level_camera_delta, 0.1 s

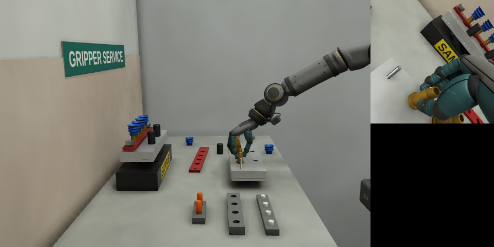R 163 321 1092, -4 100 1, -100 -4 9, 11, tips 12 25 104, 21 48 106, 5 49 105. Base. Camera 413, -1 20 98, 100 3 0

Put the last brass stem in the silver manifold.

R500504500500500500489t502510497i498493497m499496498 B500500500
